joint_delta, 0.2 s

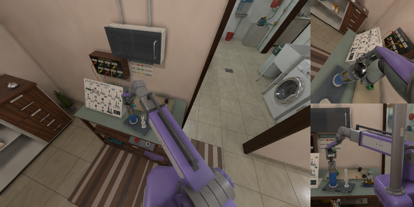R joints -34 98 70 19 -66 -32, 540 412 267, 0 0 -100, 45 89 0, 19, tips -7 20 123, 36 70 123, 6 38 90, -9 33 82, -18 33 73. Torso joints 661. Base. Head 4 49. Camera 34 178 863, 65 4 -76, 7 -100 0

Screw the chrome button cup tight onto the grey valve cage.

R500500500500500500484t506504500i496495500m500500500r500500500l500500500 B500500500
